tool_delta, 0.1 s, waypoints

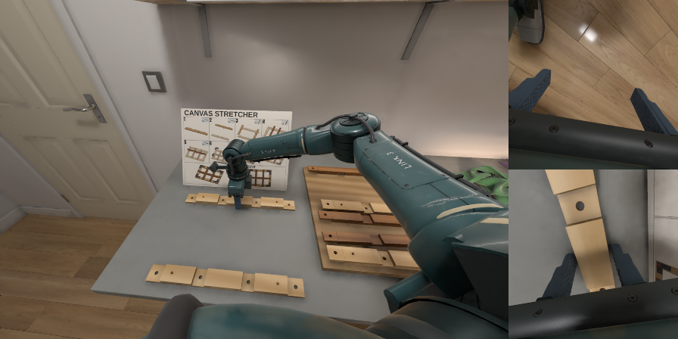R -53 495 431, 0 100 0, 9 0 100, 49. L -344 939 -220, 0 100 1, -94 1 -35, 110. Base. Head -20 39. Camera 1342, 0 63 77, 100 0 0

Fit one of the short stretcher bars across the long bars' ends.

R485497452501500500500 L499501500499501501500 B500500500 E501500
